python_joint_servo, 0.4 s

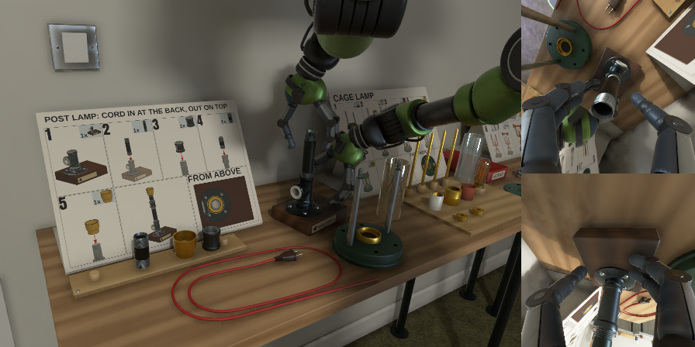R joints 7 15 51 67 -38 117, 605 -164 62, 12 42 -90, -93 -25 -25, 60, tips 0 -39 145, 12 38 147, -12 38 147. L joints -35 35 52 -29 -79 -104, 587 -98 198, -13 -10 -99, 78 60 -17, 67, tips 0 41 145, 12 -41 147, -12 -44 146. Torso joints 842. Base. Camera -102 413 451, 81 -46 -36, -48 -88 5
right.servo_j([0.126, 0.266, 0.895, 1.176, -0.661, 2.046])
right.gripper.move(0.060)
right.move_thumb(0.000, -0.039, 0.145)
right.move_index(0.012, 0.038, 0.147)
right.move_middle(-0.012, 0.038, 0.147)
left.servo_j([-0.613, 0.619, 0.901, -0.514, -1.376, -1.810])
left.gripper.move(0.067)
left.move_thumb(0.000, 0.041, 0.145)
left.move_index(0.012, -0.041, 0.147)
left.move_middle(-0.012, -0.044, 0.146)
torso.move(0.842)
base.move(0.000, 0.000, 0.000)

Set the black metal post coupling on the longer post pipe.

right.servo_j([0.129, 0.268, 0.861, 1.235, -0.656, 1.978])
right.gripper.move(0.068)
right.move_thumb(0.000, -0.039, 0.146)
right.move_index(0.012, 0.053, 0.148)
left.servo_j([-0.612, 0.626, 0.889, -0.514, -1.371, -1.809])
left.gripper.move(0.075)
left.move_thumb(0.000, 0.047, 0.145)
left.move_index(0.012, -0.046, 0.146)
left.move_middle(-0.012, -0.046, 0.146)
